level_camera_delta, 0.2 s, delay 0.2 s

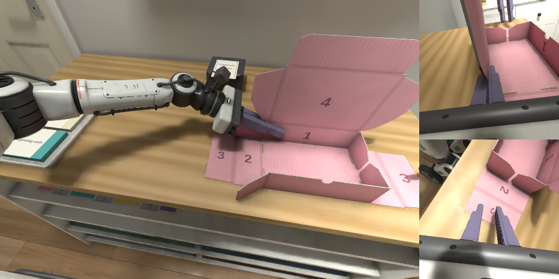R 454 335 201, -52 85 7, -16 -18 97, 26. L 175 344 340, 92 37 -15, -16 0 -99, 1. Base. Head 10 48. Camera 381, 0 74 67, 100 0 0

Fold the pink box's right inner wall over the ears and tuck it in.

R533500510521437467500 L500502500500500500499 B500500500 E499499
